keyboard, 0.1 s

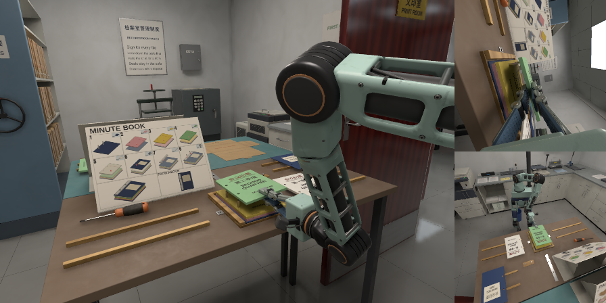R 105 334 709, -48 1 88, -8 -100 -4, 7. Base. Camera 411, -1 27 96, 100 3 0

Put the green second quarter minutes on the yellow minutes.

> x7
